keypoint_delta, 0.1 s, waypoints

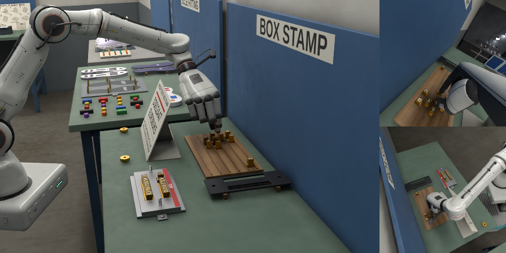R 62 486 1289, 21 98 -1, 31 -7 -95, 6, tips 21 47 177, 22 86 178, 9 62 106, -14 57 94, -31 55 85. Base. Camera 563, -1 35 94, 100 4 0

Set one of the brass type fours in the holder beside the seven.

R500507533503500504498500494t500501500i500500500m500500500r500500500l500500500 B500499500
